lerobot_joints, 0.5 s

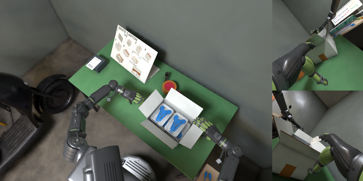R joints 45 48 -44 58 149 -78 -96, 528 -247 185, 14 75 -65, 14 63 76, 96, tips 15 -21 118, 21 115 119, 4 116 120, -13 116 116, -28 113 96. L joints 42 42 -47 62 134 -74 -97, 496 181 98, 3 -61 -79, -5 79 -62, 96, tips 15 25 115, 21 -120 116, 4 -120 117, -12 -120 114, -28 -114 95. Torso joints 450. Base. Camera 107 -160 1311, 35 30 -89, 55 -84 -7
{"right_j1.pos": 44.8, "right_j2.pos": 47.7, "right_j3.pos": -43.6, "right_j4.pos": 58.1, "right_j5.pos": 149.0, "right_j6.pos": -78.0, "right_j7.pos": -96.0, "right_grip.pos": 100, "right_thumb_x.pos": 14.9, "right_thumb_y.pos": -21.0, "right_thumb_z.pos": 117.6, "right_index_x.pos": 20.9, "right_index_y.pos": 115.1, "right_index_z.pos": 118.8, "right_middle_x.pos": 4.4, "right_middle_y.pos": 115.9, "right_middle_z.pos": 119.7, "right_ring_x.pos": -12.7, "right_ring_y.pos": 116.0, "right_ring_z.pos": 116.1, "right_little_x.pos": -28.3, "right_little_y.pos": 113.0, "right_little_z.pos": 96.0, "left_j1.pos": 41.6, "left_j2.pos": 41.7, "left_j3.pos": -47.2, "left_j4.pos": 62.4, "left_j5.pos": 134.3, "left_j6.pos": -74.4, "left_j7.pos": -96.9, "left_grip.pos": 100, "left_thumb_x.pos": 15.3, "left_thumb_y.pos": 25.1, "left_thumb_z.pos": 115.1, "left_index_x.pos": 20.9, "left_index_y.pos": -119.6, "left_index_z.pos": 115.9, "left_middle_x.pos": 3.7, "left_middle_y.pos": -120.0, "left_middle_z.pos": 117.3, "left_ring_x.pos": -12.4, "left_ring_y.pos": -119.9, "left_ring_z.pos": 113.6, "left_little_x.pos": -27.7, "left_little_y.pos": -113.9, "left_little_z.pos": 95.1, "t1.pos": 449.8, "forward.pos": 0.0, "left.pos": 0.0, "turn_left.pos": 0.0}

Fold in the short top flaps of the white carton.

{"right_j1.pos": 49.0, "right_j2.pos": 48.1, "right_j3.pos": -42.7, "right_j4.pos": 74.3, "right_j5.pos": 135.4, "right_j6.pos": -66.4, "right_j7.pos": -77.9, "right_grip.pos": 100, "right_thumb_x.pos": 14.7, "right_thumb_y.pos": -22.0, "right_thumb_z.pos": 117.6, "right_index_x.pos": 20.9, "right_index_y.pos": 114.7, "right_index_z.pos": 118.3, "right_middle_x.pos": 4.4, "right_middle_y.pos": 116.0, "right_middle_z.pos": 119.7, "right_ring_x.pos": -12.6, "right_ring_y.pos": 116.0, "right_ring_z.pos": 116.0, "right_little_x.pos": -28.3, "right_little_y.pos": 113.1, "right_little_z.pos": 96.1, "left_j1.pos": 43.9, "left_j2.pos": 44.5, "left_j3.pos": -48.5, "left_j4.pos": 75.7, "left_j5.pos": 130.7, "left_j6.pos": -66.9, "left_j7.pos": -85.5, "left_grip.pos": 100, "left_thumb_x.pos": 15.4, "left_thumb_y.pos": 25.5, "left_thumb_z.pos": 115.2, "left_index_x.pos": 20.9, "left_index_y.pos": -119.6, "left_index_z.pos": 115.8, "left_middle_x.pos": 3.8, "left_middle_y.pos": -120.0, "left_middle_z.pos": 117.3, "left_ring_x.pos": -12.3, "left_ring_y.pos": -119.5, "left_ring_z.pos": 114.0, "left_little_x.pos": -28.0, "left_little_y.pos": -116.5, "left_little_z.pos": 92.4, "t1.pos": 449.7, "forward.pos": -0.1, "left.pos": 0.0, "turn_left.pos": 0.0}
